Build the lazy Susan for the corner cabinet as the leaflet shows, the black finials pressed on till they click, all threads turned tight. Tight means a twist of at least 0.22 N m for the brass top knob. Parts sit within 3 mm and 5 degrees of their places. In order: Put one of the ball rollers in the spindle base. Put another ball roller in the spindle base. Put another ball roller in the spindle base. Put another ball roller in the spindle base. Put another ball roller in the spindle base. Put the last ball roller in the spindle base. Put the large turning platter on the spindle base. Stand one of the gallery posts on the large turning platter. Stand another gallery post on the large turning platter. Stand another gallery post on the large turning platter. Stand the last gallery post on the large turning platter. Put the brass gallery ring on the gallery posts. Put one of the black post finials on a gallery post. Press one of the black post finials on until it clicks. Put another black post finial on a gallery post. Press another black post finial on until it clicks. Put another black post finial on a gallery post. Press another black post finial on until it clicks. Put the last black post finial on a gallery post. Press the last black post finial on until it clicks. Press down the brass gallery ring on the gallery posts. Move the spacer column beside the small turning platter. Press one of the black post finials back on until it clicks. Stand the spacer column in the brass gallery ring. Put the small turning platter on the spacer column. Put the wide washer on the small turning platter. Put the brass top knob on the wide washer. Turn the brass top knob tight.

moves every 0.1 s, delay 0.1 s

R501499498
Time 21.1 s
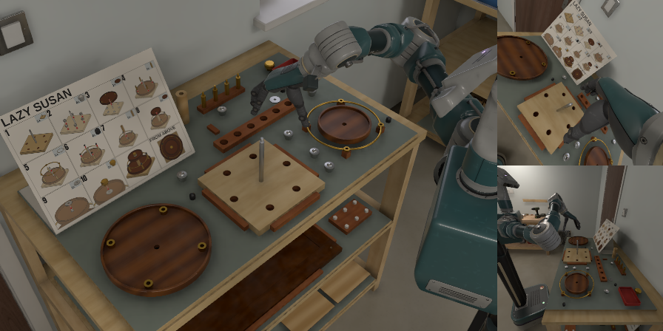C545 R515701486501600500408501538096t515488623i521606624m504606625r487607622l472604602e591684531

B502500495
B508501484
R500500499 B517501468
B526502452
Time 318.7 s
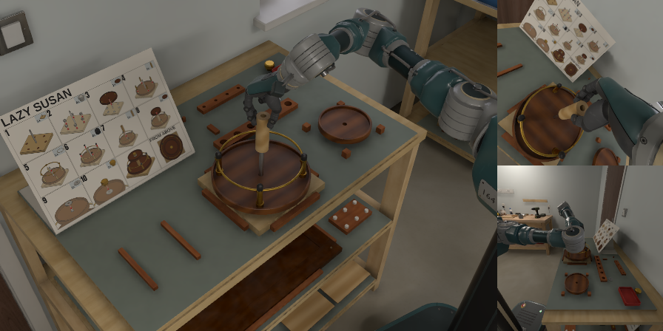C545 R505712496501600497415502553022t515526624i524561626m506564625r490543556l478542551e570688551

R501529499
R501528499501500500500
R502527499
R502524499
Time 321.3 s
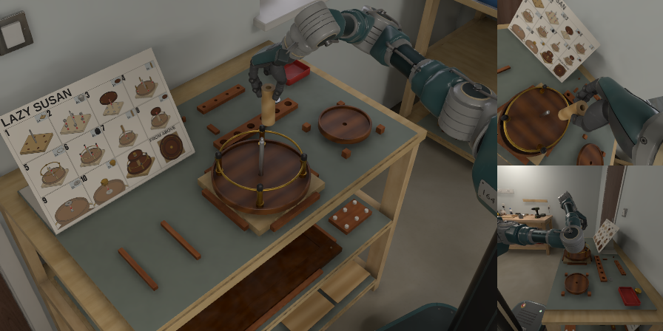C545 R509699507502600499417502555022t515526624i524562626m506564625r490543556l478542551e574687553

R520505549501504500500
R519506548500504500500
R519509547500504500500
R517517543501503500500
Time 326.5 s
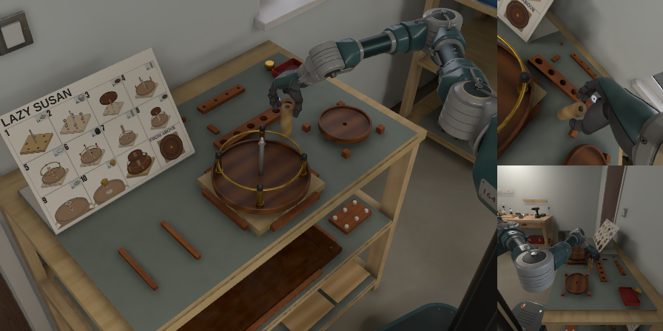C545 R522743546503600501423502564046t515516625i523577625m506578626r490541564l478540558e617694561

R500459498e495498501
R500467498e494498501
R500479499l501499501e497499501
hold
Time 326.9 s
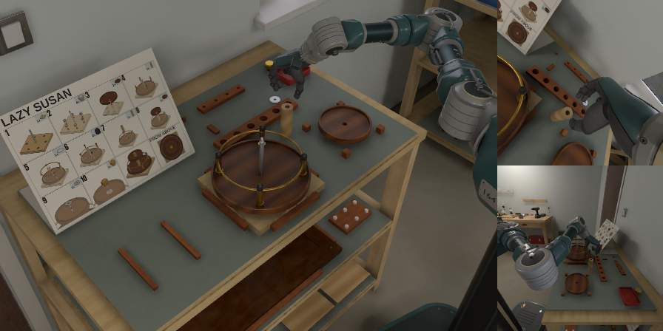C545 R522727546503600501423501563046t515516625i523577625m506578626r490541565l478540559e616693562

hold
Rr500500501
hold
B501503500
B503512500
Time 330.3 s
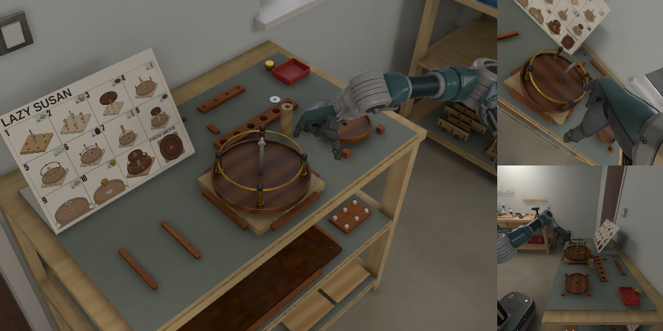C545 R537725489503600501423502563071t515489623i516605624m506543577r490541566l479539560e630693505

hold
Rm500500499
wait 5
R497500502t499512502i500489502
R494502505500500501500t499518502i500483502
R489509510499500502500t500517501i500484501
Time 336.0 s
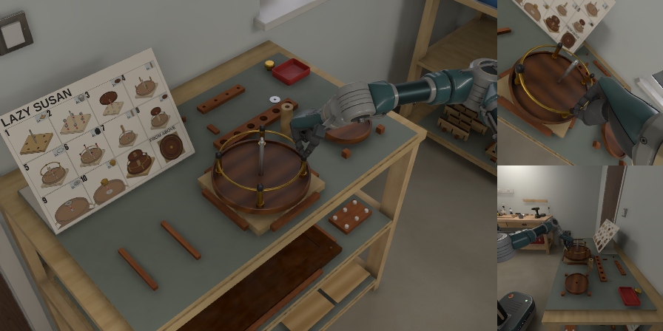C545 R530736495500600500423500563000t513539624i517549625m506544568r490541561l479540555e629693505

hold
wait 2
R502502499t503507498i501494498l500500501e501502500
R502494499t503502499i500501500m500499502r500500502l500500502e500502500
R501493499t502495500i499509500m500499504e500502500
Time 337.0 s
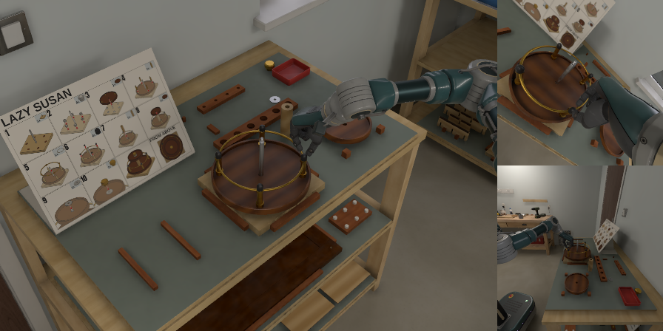C545 R531734495501600500423501563003t515534624i516559625m506544574r490541564l479539558e629694505

R500484499r500499501
R500482499
R500484499
R500491499
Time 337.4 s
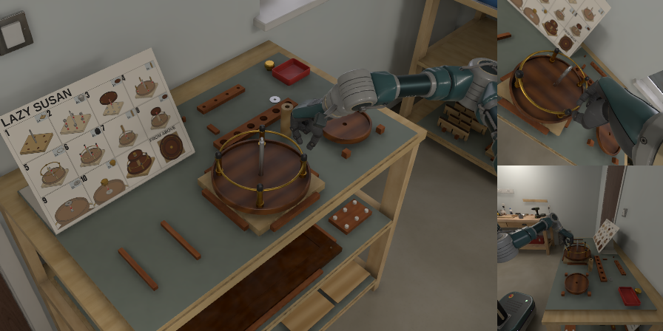C545 R531729495501600500423501563005t515533624i516561625m506544574r490540566l479539559e628693505

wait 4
Rt500498501i499503501m500500501
Rt499489502i500514503m499501510
Rt499474503i500528503m498513534
Rt500463499i504535499m497540547
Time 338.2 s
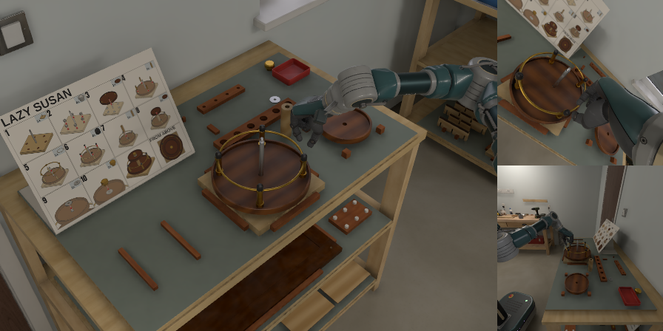C545 R531727495501600500423501563010t515530625i515565626m506544577r490540566l479539559e628693505

Rt501466496i507530496m500560538
Rt501478496i506518496m502545517
R501499499i505511497m503527502
Rm501510500
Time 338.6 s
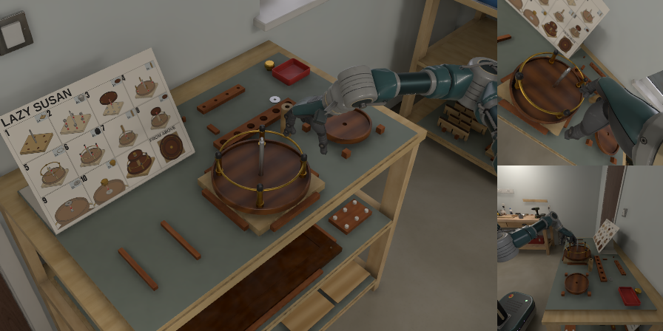C545 R531727495501600500423501563093t515491624i521601626m505597626r490540566l479539559e628693505

hold
Rm500502500
R500494499t500505501i500494501m500492500
R500484501t500511502i500489501m500488500e496501500
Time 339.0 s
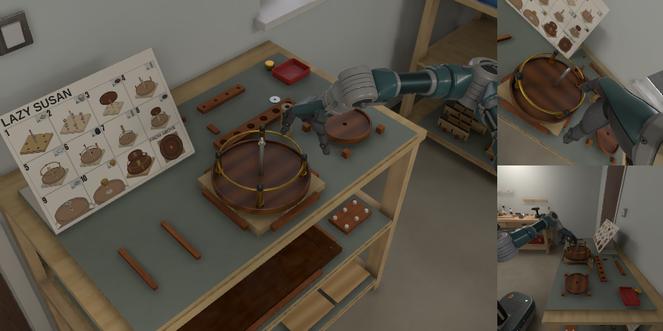C545 R531726495501600500423501563096t515488623i524606624m506607625r490540566l479539559e628693505

R499483511t500513501i500488500m500488500e497503500
R496494528t500513500i500493499m500488500e501503500
R495506541t500510500i500493499m500488500e505502500
R495512546t500511500i500489500m500488500e503501500
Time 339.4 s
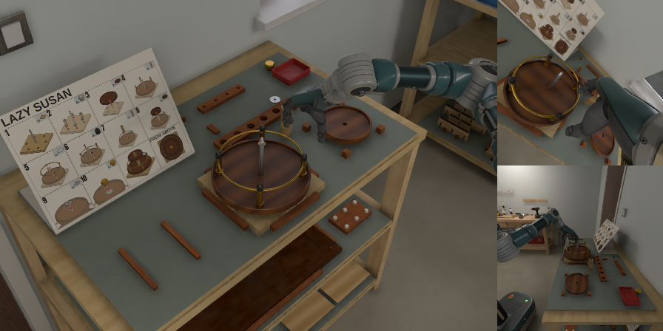C545 R530722498501600500423501563079t515499625i523593626m506594625r490540566l479539559e627693505

R495514546501500501500t499512500i500488500m500489500e501501500
R494514545t500504500i500494500m500495500e497502500
R494513545t500503500i500495500m500496500e493502500
R494513546t500503500e490502500
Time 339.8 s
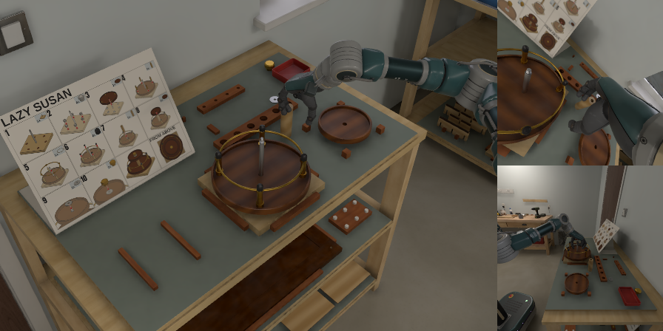C545 R527727518501600500422501563053t515513625i523581625m506580625r490540566l479539559e628694505

R495514545t500503500e487503500
R495514543m500498500e484502500
R495513534t500509499i500495500m500495499r500500498l500500498e486503499
R497512522t500501500i500499500m501500500r501500500l500499500
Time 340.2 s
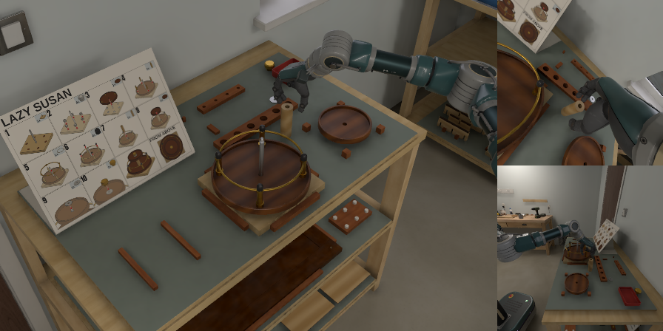C545 R524734539501600500422501563047t515516625i523578625m506577625r490540566l479539559e623695505

R499509510m500501500r500500501
R500504503r500500501
Rm500501500
hold
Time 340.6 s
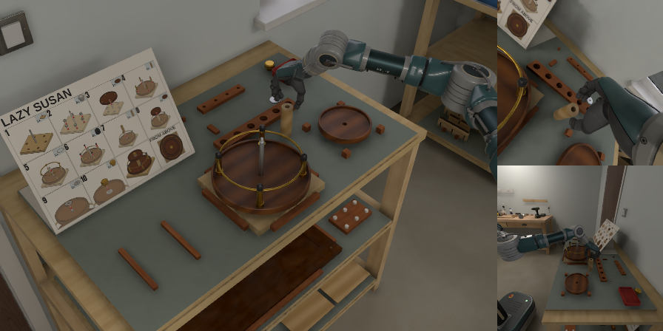C545 R523738546500600500422500563044t515517625i523577625m506577625r490540566l478539559e621695504

hold
hold
R500508498
R499516498
R500519498
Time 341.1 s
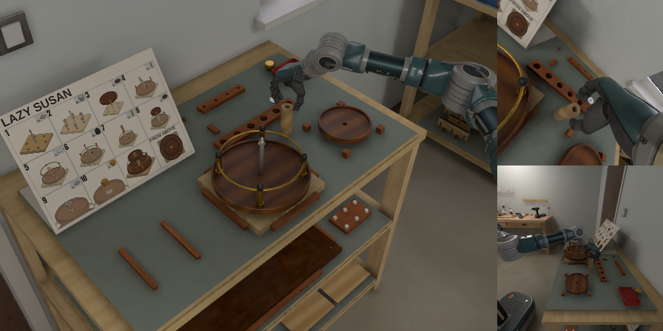C545 R522740546500600500422500563045t515517625i523577625m507577625r490540566l478538559e621695504

R500516499
R501509499
hold
hold
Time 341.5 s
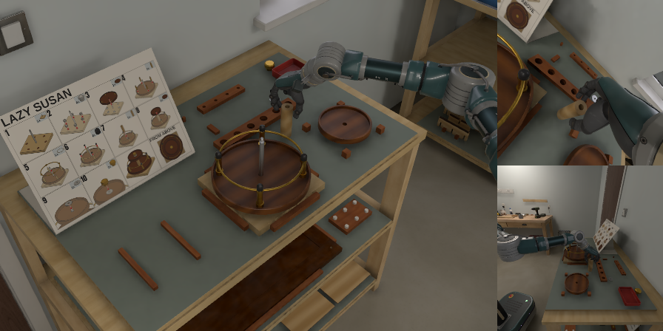C545 R522746546500600500422500563045t515517625i523577625m507577625r490540566l478538559e621696504

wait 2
Rt500506500i500495500m500495500
hold
Ri500495500m500495500
Rt500505500i500495500m500495500
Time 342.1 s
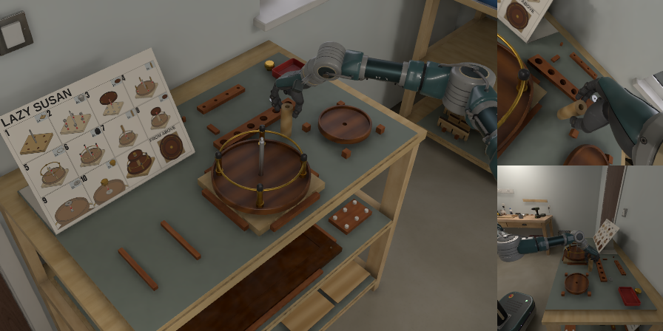C545 R522745546500600500422500563036t515521625i523573625m507573625r490540566l478538559e621696504

Rt500505500i500495500m500495500
Ri500495500m500495500
Rt500505500i500495500m500495500
Rt500500499i500495500m500495500
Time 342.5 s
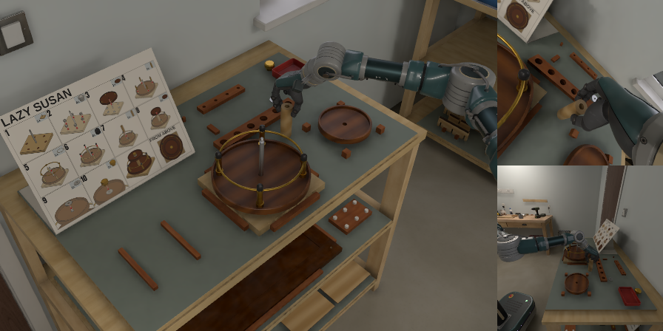C545 R522745546500600500422500563027t515525625i523567626m507567625r490540566l478538559e621696504

Rt500506498i500498499m500498499
Rt501515496i499495498m499495498r500500498l501501498
Rt502524493i499492497m499492496r500500497
Rt502524493i499490497m499490496l501501497
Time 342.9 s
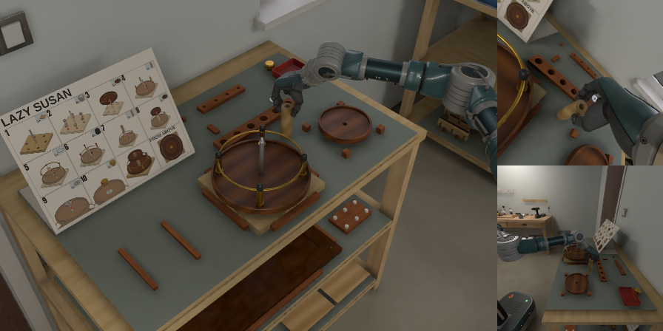C545 R522745546500600500422500563024t515527624i524566625m506566625r490540565l479539558e621696504

R500492498i499489497m500489496r500500497
R500480498r500500497l500500498e495500500
R498466493m500489495l500500498e494497500
R495457484r500500497l500500498e492496500
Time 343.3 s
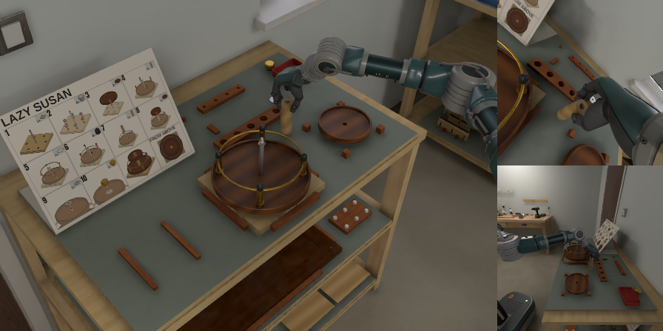C545 R522740546500600500423500563022t515528624i524565625m506566625r490540561l479540556e621696504

R492455473
R488460464i498490497r500501497l500501498
R485464459
R484467456
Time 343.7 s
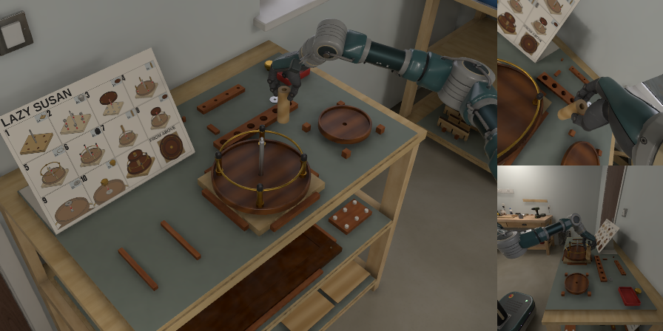C545 R518723534500600501422500563022t515528624i524565625m506566625r490541559l479540553e619693504

R484467456m500489496r500501498l500501498e477497497
R485467456
R485467456499500500500
R485467456r499501499
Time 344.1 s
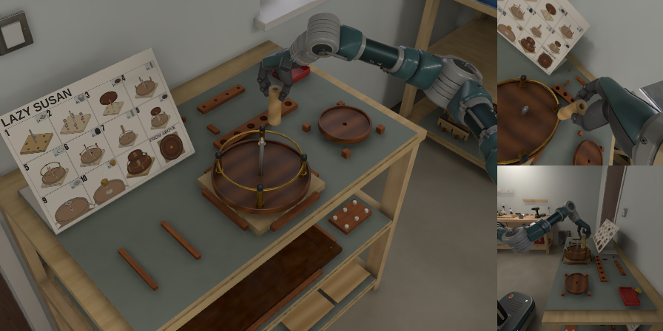C545 R513710518500600501423499563022t515528624i524565625m506566625r490541557l478541551e611691503

R485470457
R485476457
R488490465
R494508480
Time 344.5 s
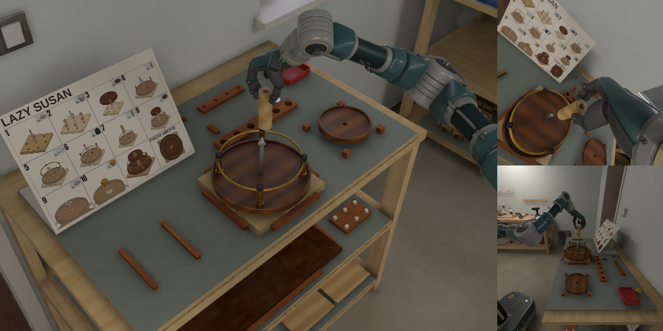C545 R506698498500600500423500563022t515528624i524565625m506566625r490542556l478541551e598688500

R499515494
R502509500
hold
hold
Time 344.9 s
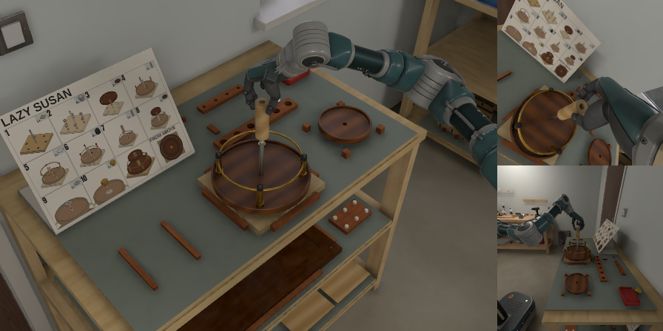C545 R505702495500600500423500563022t515528624i524565625m506566625r490542556l478541551e597688499

hold
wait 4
R502499500
hold
hold
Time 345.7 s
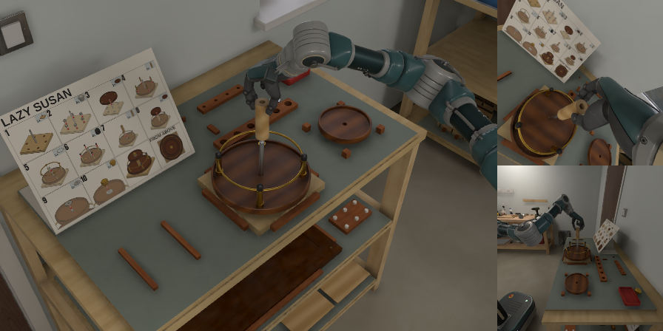C545 R505702495500600500423500563022t515528624i524565625m506566625r490542556l478541551e598688500

hold
R502502498501500501500
R503505498502500502500
R503508499e506503503
R502509499e504504502
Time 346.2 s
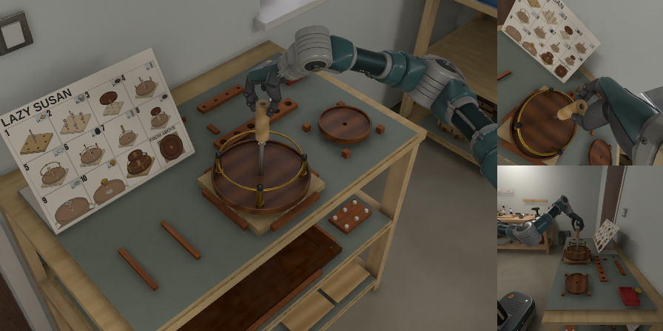C545 R505704495499600502423498563022t515528624i524565625m506566625r490542556l478541551e599688500

R500507499
R500505500
R501504500
R502504499
